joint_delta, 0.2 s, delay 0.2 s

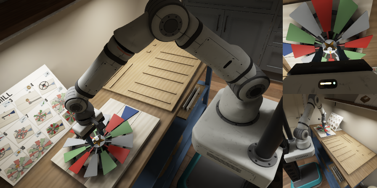R joints -47 39 92 1 49 44, 457 431 83, 0 1 -100, -5 100 1, 47. Torso joints 512. Base. Camera -30 615 744, 51 -50 -70, -78 -61 -13

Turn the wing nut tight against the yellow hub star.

R501500501504499005460 B500500500
